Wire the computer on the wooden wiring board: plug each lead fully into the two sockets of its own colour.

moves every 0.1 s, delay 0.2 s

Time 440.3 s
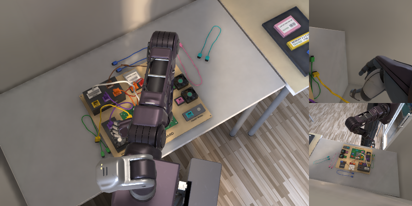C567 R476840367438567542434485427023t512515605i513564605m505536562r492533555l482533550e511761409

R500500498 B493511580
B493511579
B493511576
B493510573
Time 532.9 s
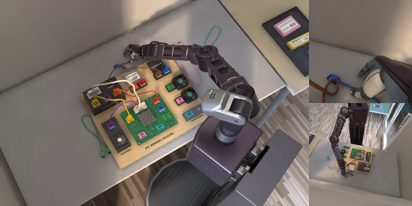C567 R484894478453586478459501591018t513517605i513560606m506536563r492534556l482533550e563824436

R498499503
hold
hold
hold
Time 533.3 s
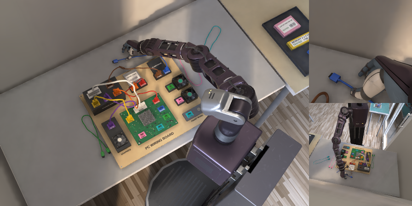C567 R482894481454586479459500591019t513517605i513561606m506536563r492534556l482533550e559823435

hold
hold
R500495498500501502500
R500491496499503504500t500501500e510494508
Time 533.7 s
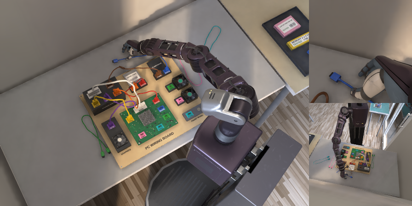C567 R483894481453586479459500591019t513517605i512561606m506536563r492534556l482533550e559823435

R498489493497504507500
R495490490496505510500
R492492488496506510500
R490493488497506509500
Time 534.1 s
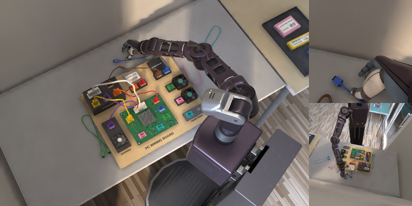C567 R482892480448583479462500593018t512518605i512561606m506536563r492534556l482533550e563822437

R491494490499504506500
R493496492
R496498495500500501500
hold
